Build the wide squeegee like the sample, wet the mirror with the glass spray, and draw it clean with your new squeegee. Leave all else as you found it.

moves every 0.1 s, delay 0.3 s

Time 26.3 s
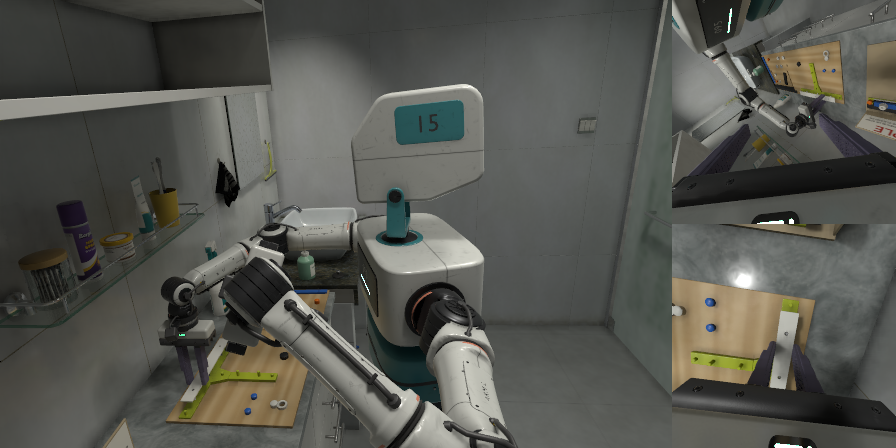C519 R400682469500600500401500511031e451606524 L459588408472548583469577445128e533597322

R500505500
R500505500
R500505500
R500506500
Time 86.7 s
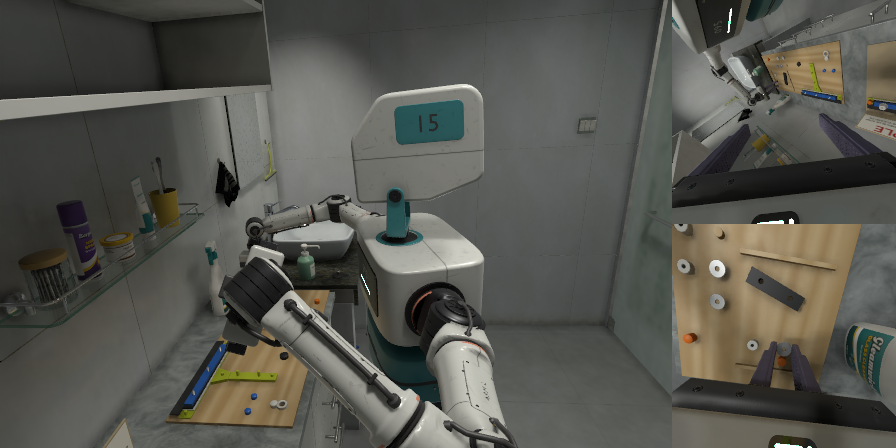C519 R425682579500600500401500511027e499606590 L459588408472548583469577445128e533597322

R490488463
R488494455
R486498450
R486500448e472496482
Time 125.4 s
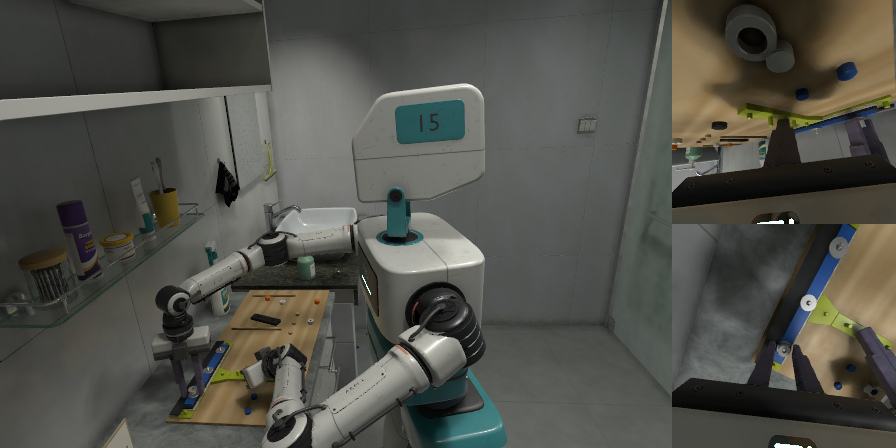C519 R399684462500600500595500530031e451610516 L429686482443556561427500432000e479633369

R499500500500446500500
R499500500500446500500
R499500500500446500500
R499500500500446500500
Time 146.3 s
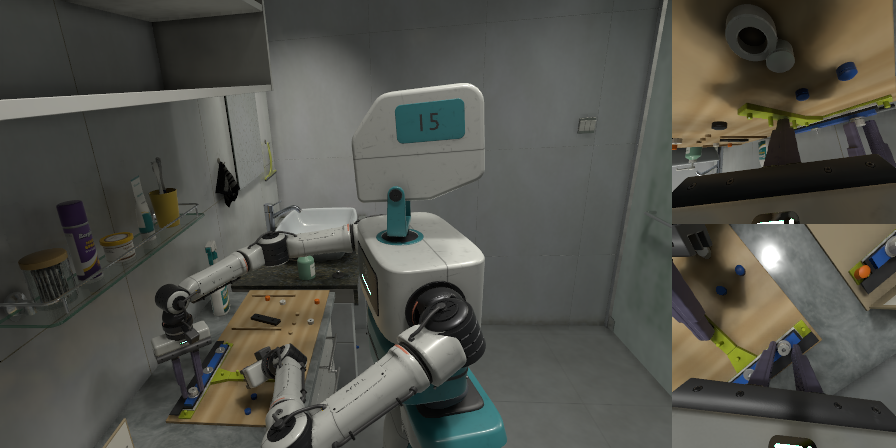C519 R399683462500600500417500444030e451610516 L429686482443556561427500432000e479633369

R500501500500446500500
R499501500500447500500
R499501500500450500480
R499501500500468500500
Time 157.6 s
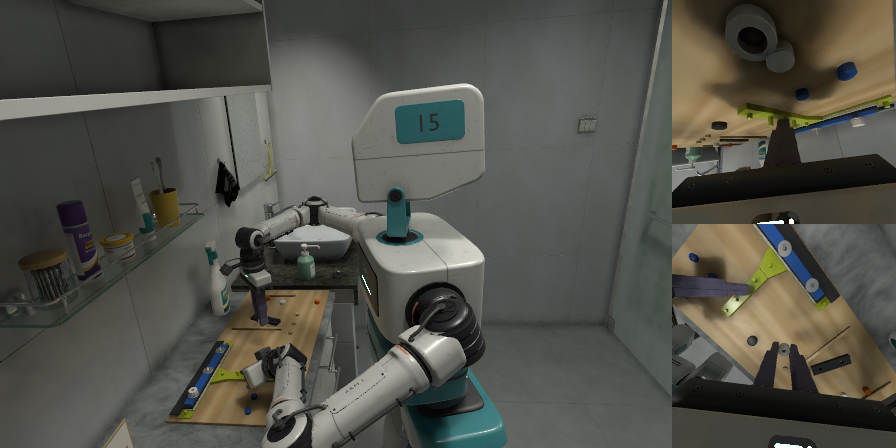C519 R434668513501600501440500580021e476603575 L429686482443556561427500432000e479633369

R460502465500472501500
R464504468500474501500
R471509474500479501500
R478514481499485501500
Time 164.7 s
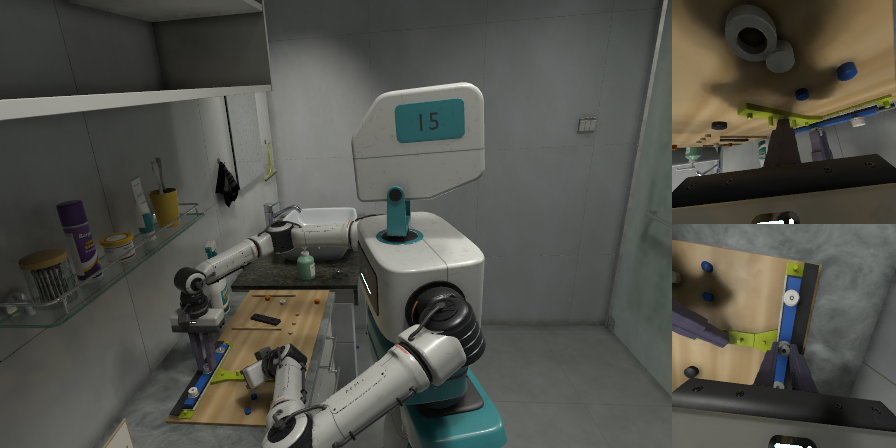C519 R401683484500600500401500512021e454609538 L429686482443556561427500432000e479633369

hold
R498504498
R497504499
R497504500
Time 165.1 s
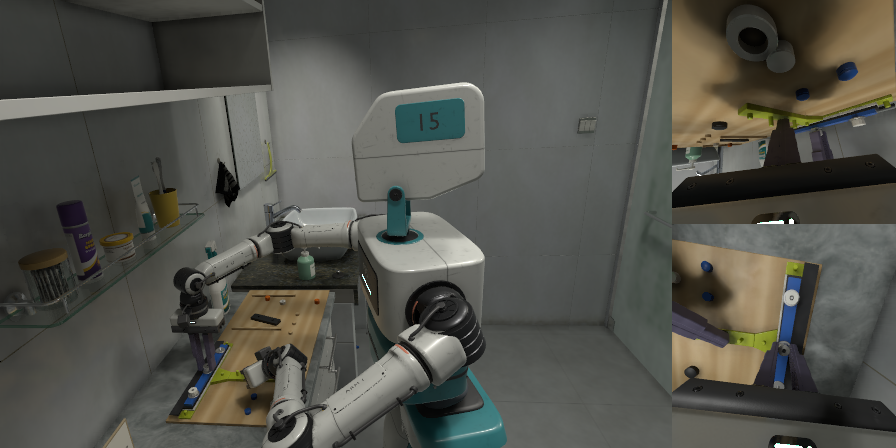C519 R401683484500600500401500512021e454609538 L429686482443556561427500432000e479633369

hold
R497504501 L499501500
R497504502
R497504503
R498504503
R499505504
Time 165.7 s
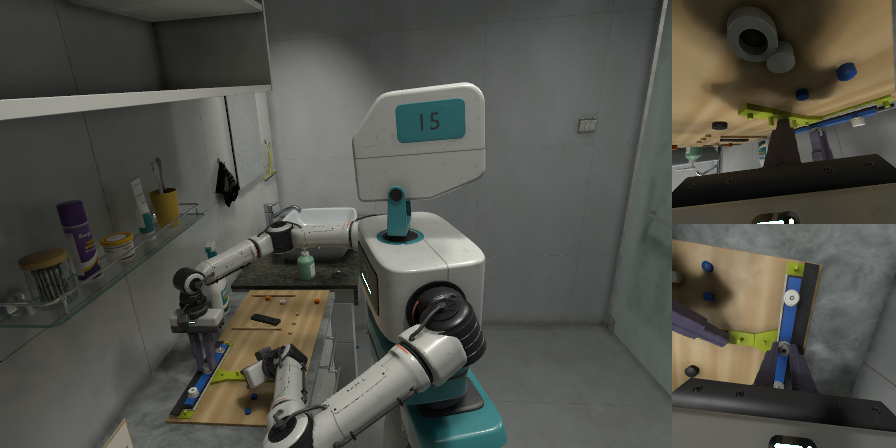C519 R401683484500600500401500512021e454610538 L429685482443556561427500432000e479633369

hold
R500504505
R501505505
R502505504
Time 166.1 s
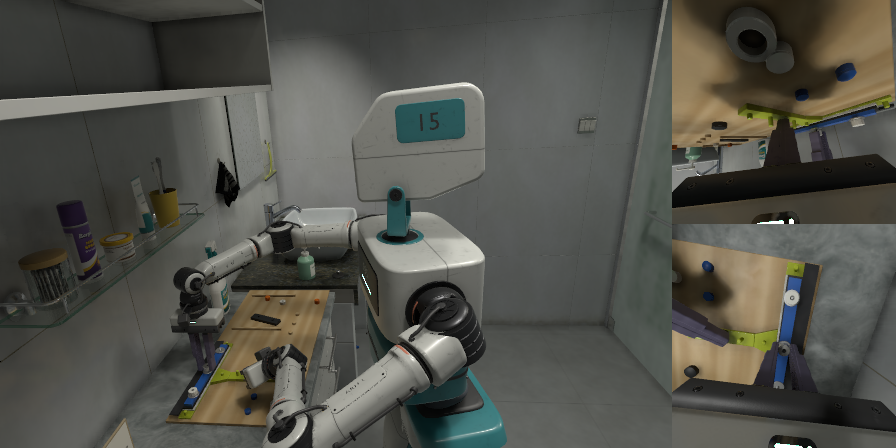C519 R401683484500600499401500511021e454610538 L429686482443556561427500432000e479633369

R503505504
hold
R504505503
R505505502
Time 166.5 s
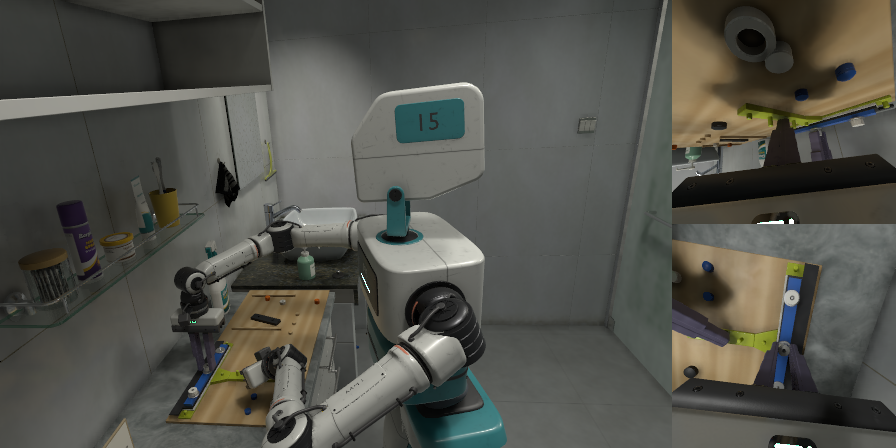C519 R401683484500600499401500511021e454610539 L429686482443556561427500432000e479633369

R505505501
R504505499
R503506498
R503505497
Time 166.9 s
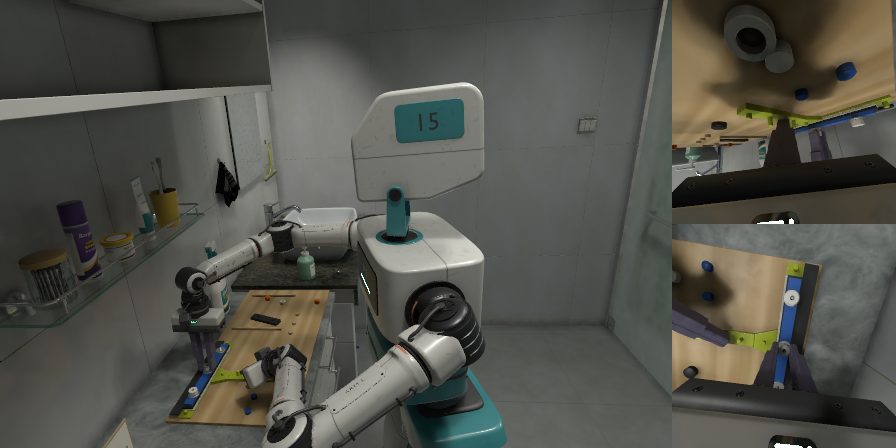C519 R402683485499600499401499512021e454610540 L429686482443556561427500432000e479633369

R503505496
R502505495
R501505494
R500505493
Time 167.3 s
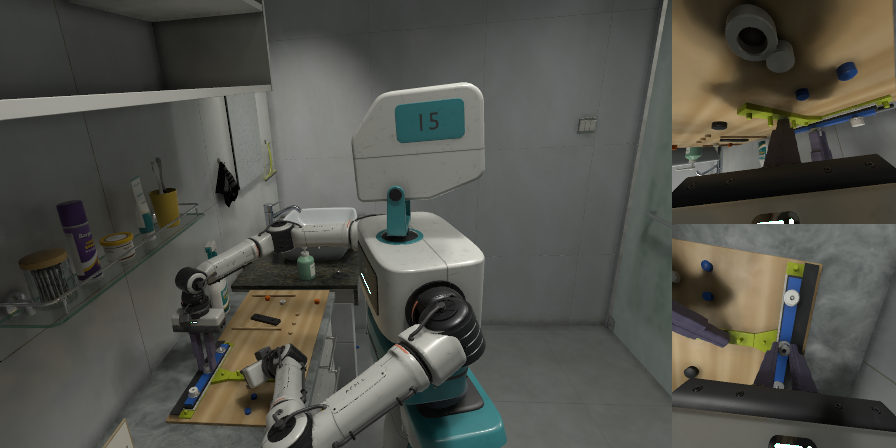C519 R402683485499600500401499512021e454609539 L429686482443556561427500432000e479633369

R499504492
R498504495
R499504498
R499504499
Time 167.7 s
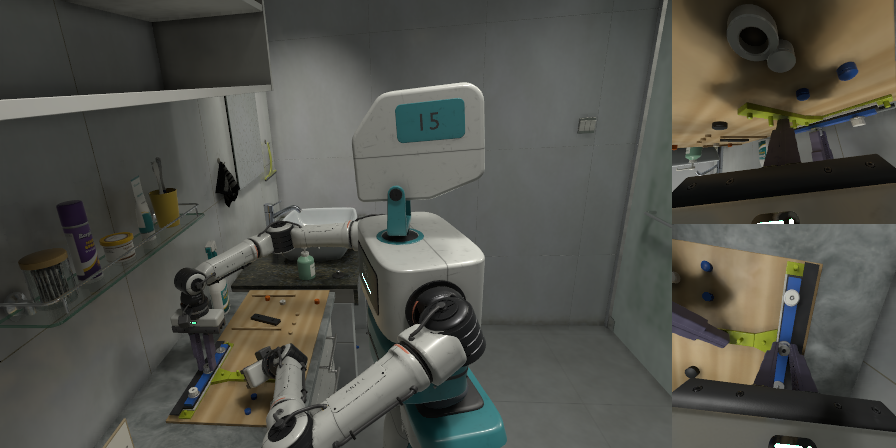C519 R402683484500600501401500512021e454609537 L429686483443556561427500432000e479633369

R500504500
R500504501
hold
R499504500
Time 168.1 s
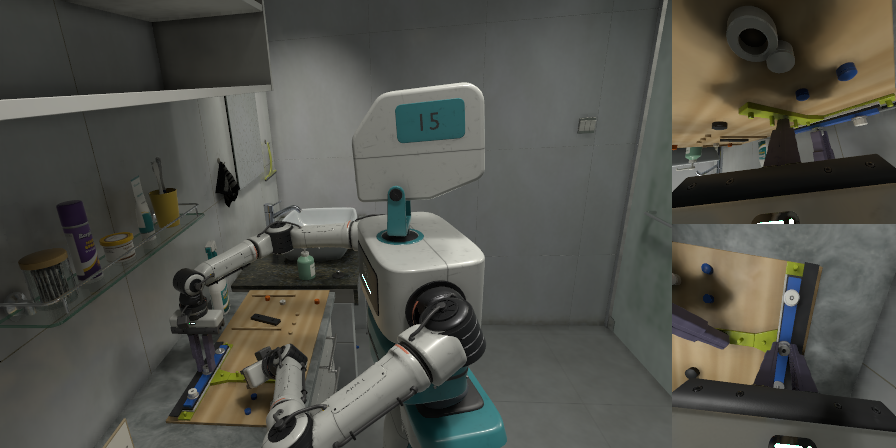C519 R402683483500600500401500512021e453610537 L429686482443556561427500432000e479633369

R499504501
R498505503
hold
R498504504
R498504505
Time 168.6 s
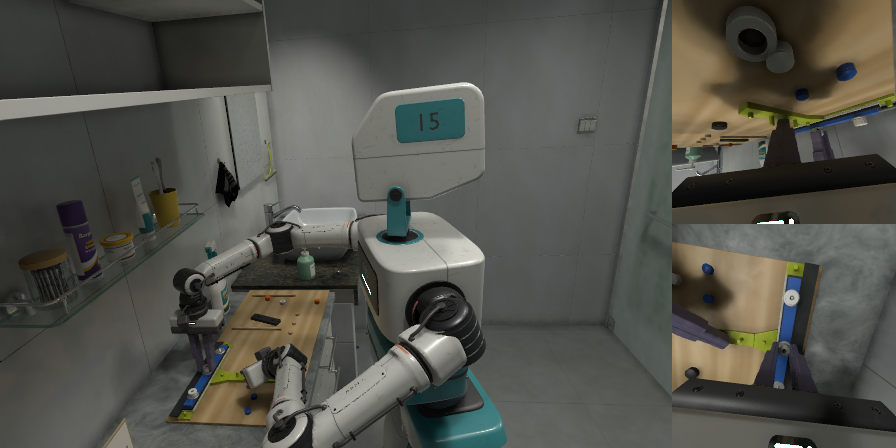C519 R402683483500600500401500512021e454610537 L429686482443556561427500432000e479633369

R497505506
R498505508
R498505509501501500500
R499505508
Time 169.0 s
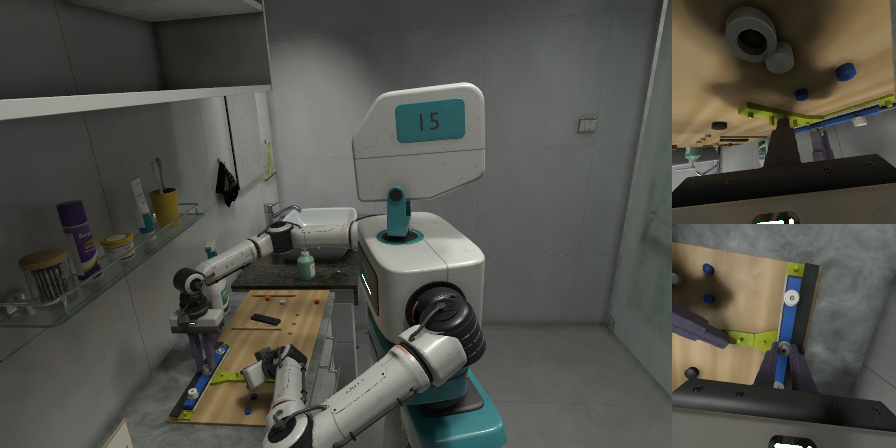C519 R402683483500600499401500511021e454610538 L429686482443556561427500432000e479633369

R500505507
R501505507
R503505505
R504505505
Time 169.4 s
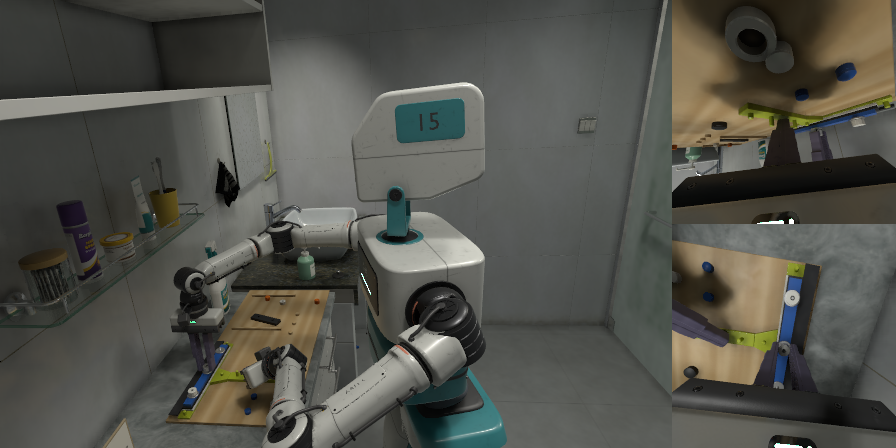C519 R401683484500600498401500511021e454610539 L429686482443556561427500432000e479633369

R505505505
R505505503
R506505502
R506505500
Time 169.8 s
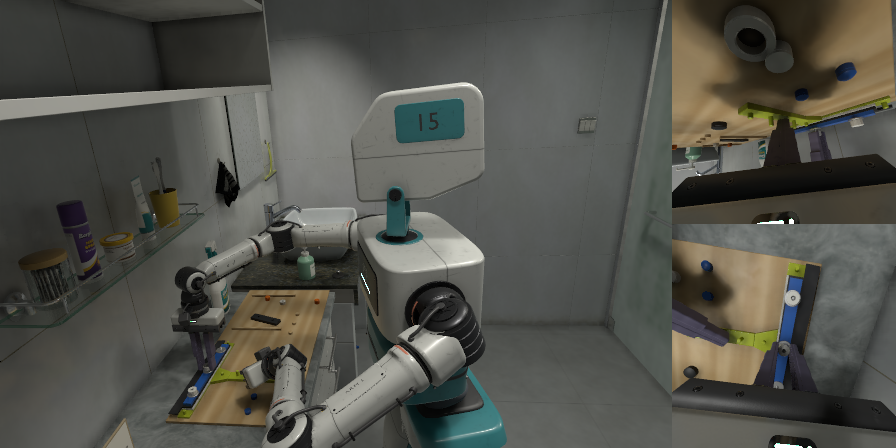C519 R402683485499600499401500512021e454610540 L429686482443556561427500432000e479633369

R506505498
R506505497
R506505495
R505505494
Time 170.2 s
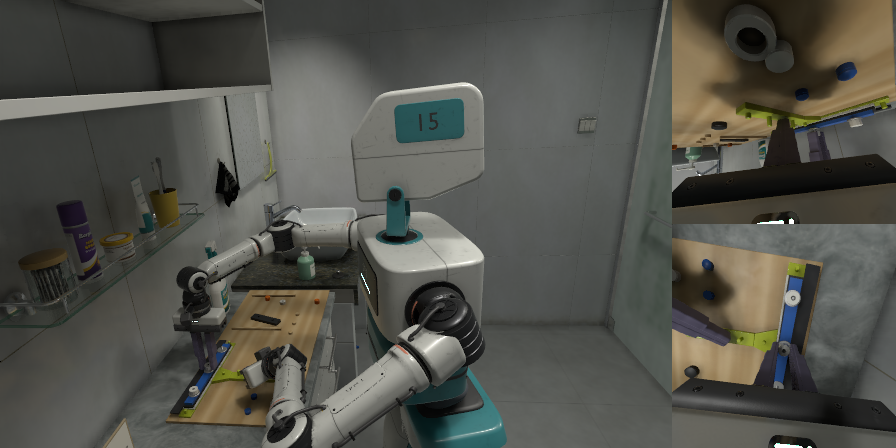C519 R402683485499600499401499513021e454610540 L429686482443556561427500432000e479633369

R504505493
R503505493
R501505494
R500504492
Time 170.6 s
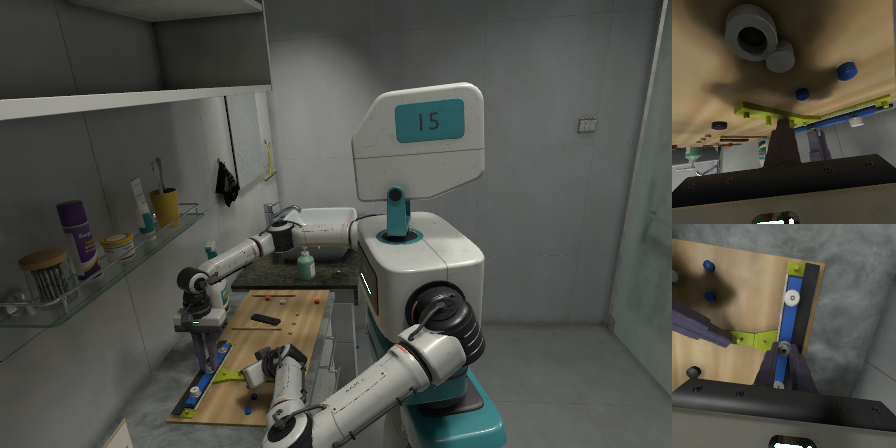C519 R403683485499600500401499513021e454610540 L429686482443556561427500432000e479633369

R499504491
R498504494
R499504498
R499504500
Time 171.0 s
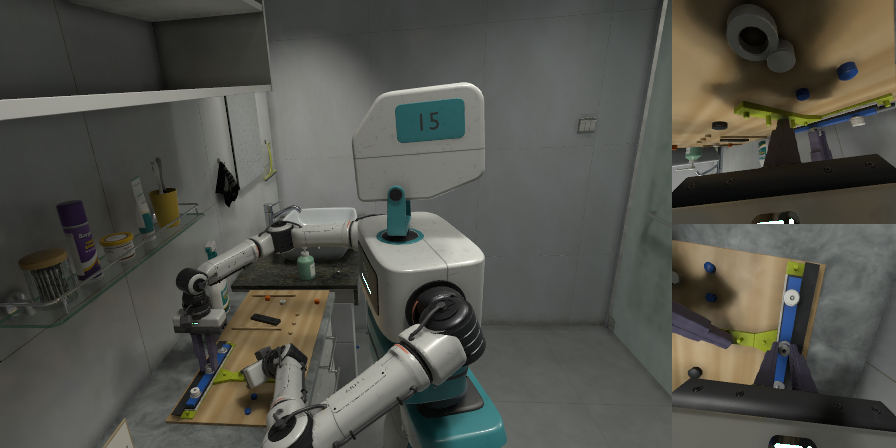C519 R403683484500600501401500513021e454610538 L429686483443556561427500432000e479633369

hold
hold
R499505500499521500500 L499503500
R499505500499542500500 L499505500
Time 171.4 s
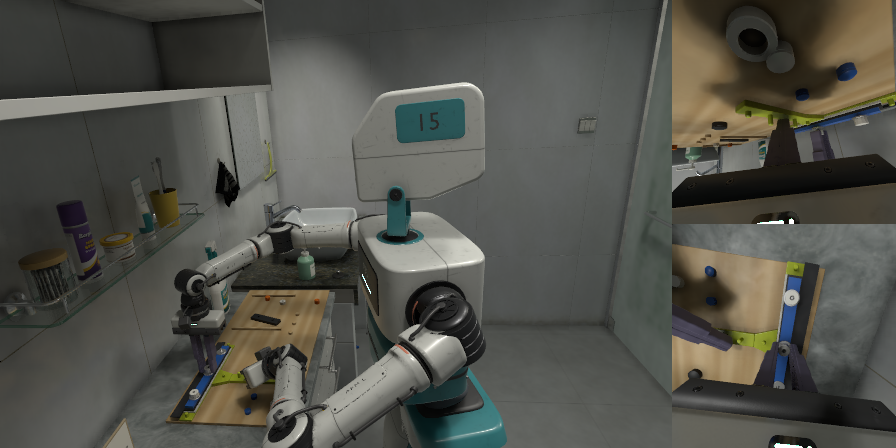C519 R403683483500600500401500512021e454610537 L429686482443556561427500432000e479633369

R499505500500551500500
R499505500500552500500
R499505500500551500500
R499505500500551500500
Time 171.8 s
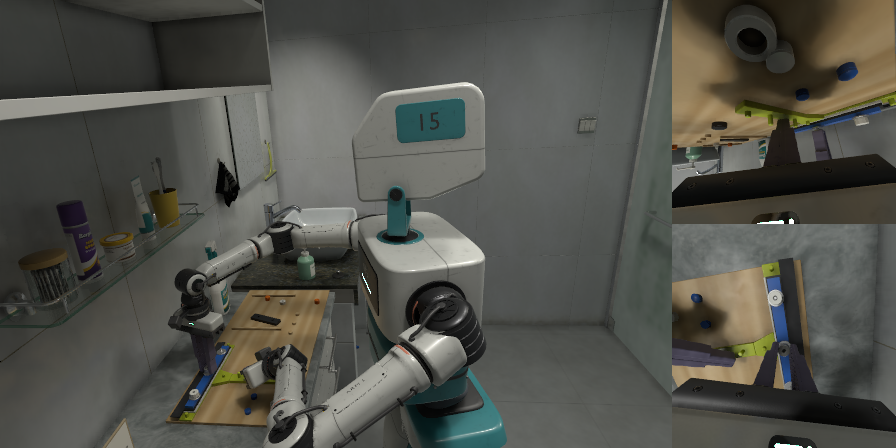C519 R403683483500600500413500549021e454610538 L429686483443555561427500432000e479633369

R499505500500552500500
R499505500500552500500
R499505500500552500500
R499505500500552500500
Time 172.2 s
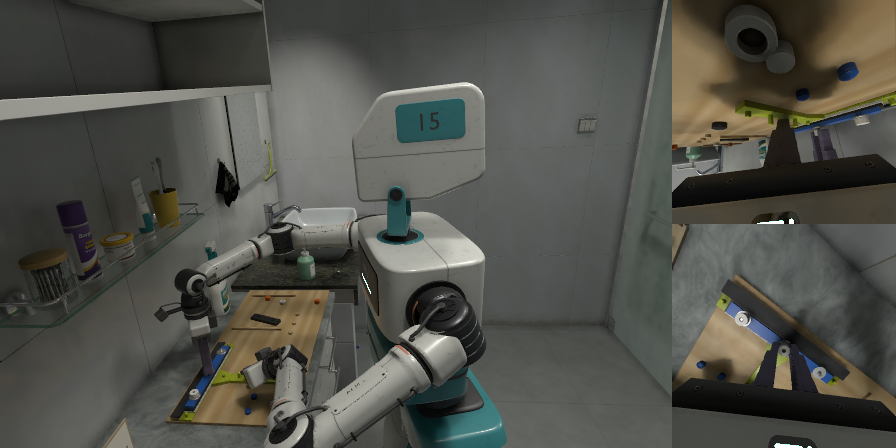C519 R403683483500600500471500596021e454611538 L429686483443555561427500432000e479633369

R499505500500551500500
R499505500500551500500
R499505500500552500500
R499505500500552500500
